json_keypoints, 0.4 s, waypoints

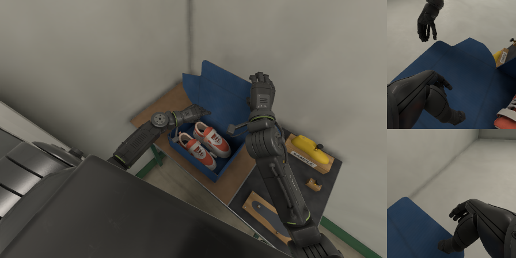R 537 29 420, 80 29 -53, 51 16 85, 52, tips 12 7 105, 18 72 106, 3 72 105, -10 73 102, -23 74 92. L 523 171 209, 64 -34 -69, -40 62 -68, 34, tips 13 -7 104, 12 -71 105, 5 -37 62, -8 -34 55, -18 -33 50. Base. Head 25 57. Camera 115 31 781, 49 23 -84, 43 -90 0
{"right": {"points": [441.2, -5.1, 483.5, 518.2, 23.7, 388.9, 555.2, 35.0, 450.2], "thumb": [12.4, 6.8, 104.5], "index": [17.6, 71.7, 105.5], "middle": [3.4, 72.1, 105.3], "ring": [-10.4, 72.9, 102.2], "little": [-22.7, 74.4, 91.6]}, "left": {"points": [446.1, 212.0, 291.8, 511.6, 188.0, 190.4, 533.6, 154.4, 227.1], "thumb": [13.0, -6.9, 104.4], "index": [12.1, -71.2, 105.3], "middle": [5.3, -36.8, 62.1], "ring": [-8.1, -33.9, 55.1], "little": [-18.3, -32.7, 49.7]}, "base": [0.0, 0.0, 0.000], "head": [0.440, 1.002]}

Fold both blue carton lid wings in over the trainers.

{"right": {"points": [442.4, -5.7, 482.7, 519.1, 23.2, 387.7, 556.5, 34.5, 449.5], "thumb": [12.2, 6.1, 104.5], "index": [17.6, 71.9, 105.5], "middle": [3.4, 72.2, 105.4], "ring": [-10.5, 73.3, 102.3], "little": [-23.1, 74.9, 91.4]}, "left": {"points": [464.0, 256.6, 280.9, 544.7, 216.6, 197.0, 565.2, 197.3, 243.6], "thumb": [12.8, -7.2, 104.4], "index": [12.1, -71.1, 105.3], "middle": [5.3, -36.9, 62.0], "ring": [-8.2, -33.9, 54.4], "little": [-17.8, -32.8, 49.0]}, "base": [0.0, -0.2, 0.001]}
